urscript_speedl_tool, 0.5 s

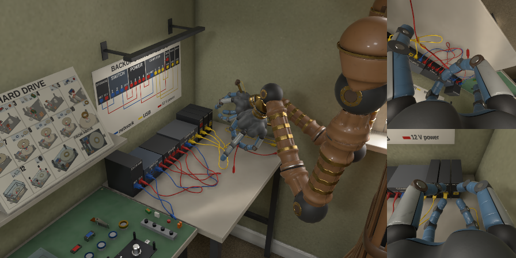R 140 843 1710, -76 46 47, 64 63 43, 43, tips 0 -31 179, 31 0 179, 0 31 178, -31 0 179. L 185 818 1320, -34 91 22, 72 41 -56, 0, tips 0 6 161, 116 0 177, 1 -8 161, -116 0 177. Base. Camera 1011, 0 49 87, 100 0 0

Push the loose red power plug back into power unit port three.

speedl(in_tool([0.000, 0.000, 0.000, 0.00, 0.00, 0.00]), a=5) # right
rq_move(199) # right
set_thumb([0.000, 0.000, 0.000]) # right
set_index([0.000, 0.000, 0.000]) # right
set_middle([0.000, 0.000, 0.000]) # right
set_ring([0.000, 0.000, 0.000]) # right
speedl(in_tool([-0.009, -0.007, -0.009, 0.02, -0.01, -0.02]), a=5) # left
rq_move(255) # left
set_thumb([0.000, 0.000, 0.000]) # left
set_index([0.000, 0.000, 0.000]) # left
set_middle([0.000, 0.000, 0.000]) # left
set_ring([0.000, 0.000, 0.000]) # left
set_base([0.000, 0.000, 0.000])
